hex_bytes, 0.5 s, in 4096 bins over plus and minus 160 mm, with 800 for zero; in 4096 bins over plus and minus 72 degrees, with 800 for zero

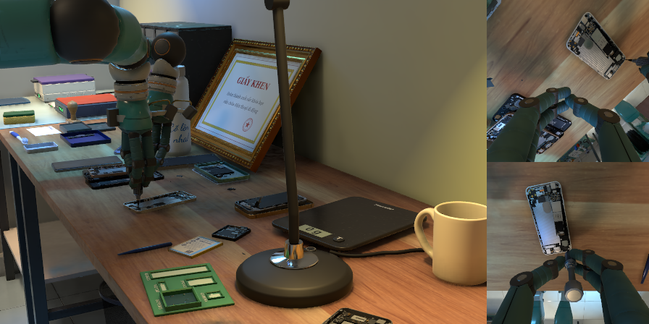R -201 325 1175, 0 100 0, 50 0 -87, 4, tips 0 -11 145, 12 10 146, -12 11 145. L -202 335 1324, -20 95 -24, -33 -29 -90, 0, tips 0 4 144, 12 -4 146, -12 -4 146. Base. Camera 391, -1 25 97, 100 2 0

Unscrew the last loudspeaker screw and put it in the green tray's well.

80280282A800800800FFF800800800800800800800800800800800800800800800FFF800800800800800800800800800800800800
